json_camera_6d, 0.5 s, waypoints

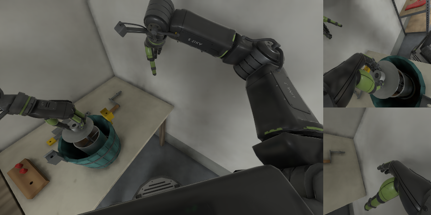R -42 -187 506, 1 61 79, -22 -77 60, 96, tips 15 -12 123, 21 106 124, 4 106 125, -13 107 122, -28 104 102. L -332 72 448, 0 61 80, -95 25 -19, 23, tips 15 -27 124, 24 -65 125, 6 -65 125, -10 -43 56, -22 -42 51. Base. Camera 1434, 0 -62 -79
{"right": {"position": [-0.042, -0.187, 0.506], "rotation": [-0.976, 0.175, -0.127, -0.216, -0.771, 0.599], "gripper": 0.096, "thumb": [0.015, -0.012, 0.123], "index": [0.021, 0.106, 0.124], "middle": [0.004, 0.106, 0.125], "ring": [-0.013, 0.107, 0.122], "little": [-0.028, 0.104, 0.102]}, "left": {"position": [-0.332, 0.072, 0.448], "rotation": [0.317, 0.754, -0.576, -0.949, 0.254, -0.189], "gripper": 0.023, "thumb": [0.015, -0.027, 0.124], "index": [0.024, -0.065, 0.125], "middle": [0.006, -0.065, 0.125], "ring": [-0.010, -0.043, 0.056], "little": [-0.022, -0.042, 0.051]}, "base": [0.000, 0.000, 0.000]}

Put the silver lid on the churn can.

{"right": {"position": [-0.042, -0.187, 0.506], "rotation": [-0.976, 0.174, -0.128, -0.216, -0.771, 0.599], "gripper": 0.096, "thumb": [0.015, -0.012, 0.123], "index": [0.021, 0.106, 0.124], "middle": [0.004, 0.106, 0.125], "ring": [-0.013, 0.107, 0.122], "little": [-0.028, 0.104, 0.102]}, "left": {"position": [-0.333, 0.086, 0.464], "rotation": [0.316, 0.760, -0.568, -0.949, 0.250, -0.192], "gripper": 0.008, "thumb": [0.016, -0.048, 0.118], "index": [0.022, -0.054, 0.121], "middle": [0.006, -0.055, 0.121], "ring": [-0.010, -0.043, 0.056], "little": [-0.021, -0.041, 0.051]}, "base": [0.000, 0.000, 0.000]}
